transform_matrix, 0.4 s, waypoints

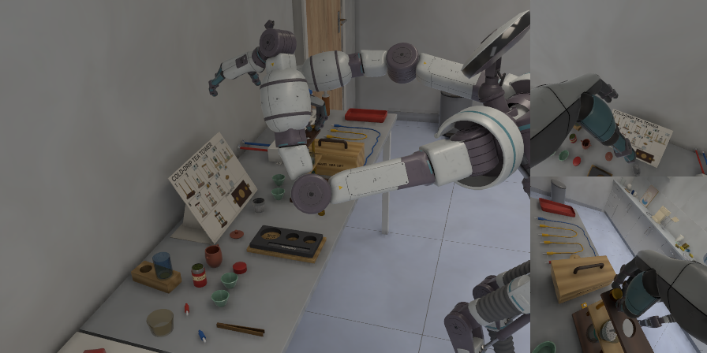R 851 52 274, -1 0 -100, -43 -91 1, 13, tips 10 41 151, 35 79 156, 8 70 153. L 753 507 604, 54 -34 -77, -53 -85 0, 119, tips 21 14 152, 30 -130 154, 6 -130 154. Base. Camera -613 1602 1189, 67 -58 -47, -68 -72 -8
right matrix: 0.905 -0.425 -0.007 0.851 -0.425 -0.905 -0.002 0.052 -0.005 0.005 -1.000 0.274; gripper: 0.013; thumb: 0.010 0.041 0.151; index: 0.035 0.079 0.156; middle: 0.008 0.070 0.153
left matrix: 0.656 -0.526 0.541 0.753 -0.405 -0.851 -0.335 0.507 0.637 0.001 -0.771 0.604; gripper: 0.119; thumb: 0.021 0.014 0.152; index: 0.030 -0.130 0.154; middle: 0.006 -0.130 0.154
base: 0.000 0.000 0.000

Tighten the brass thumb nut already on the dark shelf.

right matrix: 0.980 0.199 -0.007 0.855 0.199 -0.980 0.001 0.050 -0.007 -0.003 -1.000 0.272; gripper: 0.022; thumb: 0.013 0.035 0.152; index: 0.035 0.085 0.156; middle: 0.008 0.078 0.153
left matrix: 0.648 -0.531 0.546 0.755 -0.409 -0.847 -0.340 0.507 0.643 -0.003 -0.766 0.603; thumb: 0.021 0.013 0.152
base: 0.000 0.001 0.000
